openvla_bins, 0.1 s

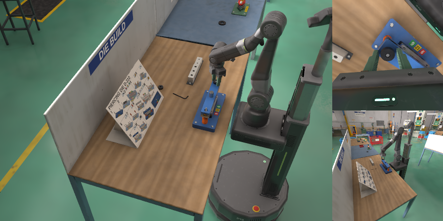R 292 -171 2036, 2 70 72, 40 65 -64, 42. Base. Camera 1493, -2 -70 -72

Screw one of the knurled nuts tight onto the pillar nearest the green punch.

128 128 128 127 98 97 97 128 128 128
